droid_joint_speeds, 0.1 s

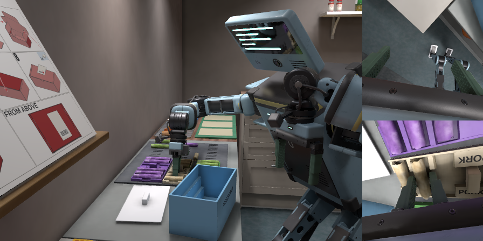R joints 104 59 -80 117 81 -73 89, 487 -227 30, 16 25 -95, -50 -82 -30, 25. L joints 138 73 -81 119 108 -109 50, 401 358 230, 0 -1 -100, 0 -100 1, 110. Torso joints 353. Base. Camera 940 996 519, -35 -91 -21, -93 36 0

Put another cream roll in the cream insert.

[0.13, 0.01, 0.11, 0.04, 0.15, -0.17, 0.02, 0.77, 0.00, 0.00, 0.00, 0.00, 0.00, 0.00, 0.00, 0.00, 0.000, 0.000, 0.000, 0.00]
